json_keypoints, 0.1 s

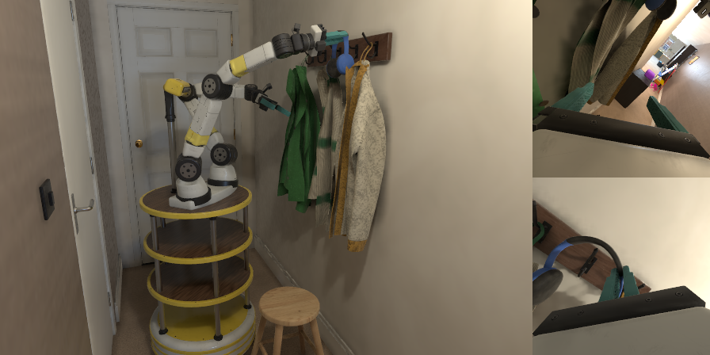R 742 25 1647, 70 70 16, 35 -53 77, 11. L 392 205 1334, 85 -41 -32, -30 -89 33, 110. Camera 1146 -1518 1476, -42 87 -25, 90 44 -1
{"right": {"points": [658.0, -58.4, 1627.3, 736.6, 33.2, 1634.9, 747.2, 16.9, 1658.6]}, "left": {"points": [289.4, 254.1, 1372.7, 372.2, 146.9, 1356.0, 411.6, 262.9, 1312.5]}}

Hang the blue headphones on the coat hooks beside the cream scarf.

{"right": {"points": [675.5, -41.2, 1625.9, 756.0, 47.4, 1638.2, 763.0, 36.7, 1653.6]}, "left": {"points": [289.6, 254.0, 1372.6, 372.2, 146.7, 1355.9, 411.8, 262.7, 1312.5]}}
